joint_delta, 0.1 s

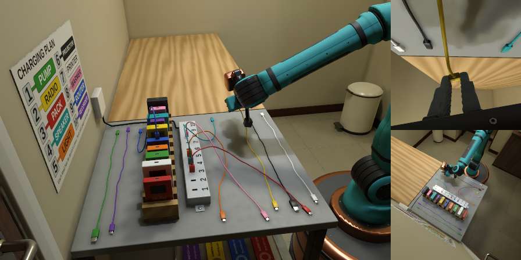R joints 4 -7 125 -57 70 97, 538 -215 874, -1 -79 -61, 97 14 -20, 15. Base. Camera 774 773 1399, -6 -85 -53, -99 10 -4

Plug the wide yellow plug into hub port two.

R452506445549553256485 B500500500
